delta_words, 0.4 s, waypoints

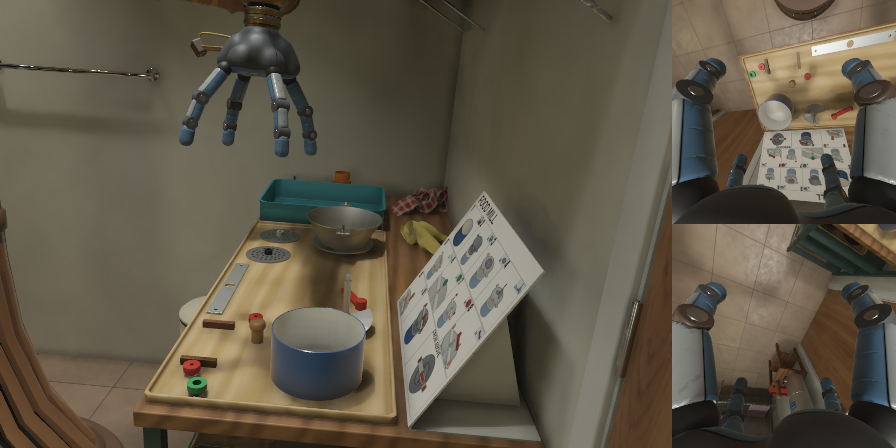R -356 137 375, 14 99 5, 88 -11 -46, 195, tips 0 -110 179, 109 0 179, 0 109 179, -109 0 179. L -128 171 944, -4 99 -15, -52 11 85, 195, tips 0 110 179, 110 0 179, 0 -110 179, -110 0 179. Base. Camera 1337, 2 31 95, 100 -6 0

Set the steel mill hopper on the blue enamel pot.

R left 4 down 2 near 6 tipaway 0i500500500r500500500 L left 4 up 1 near 6 tipaway 0 B500499500
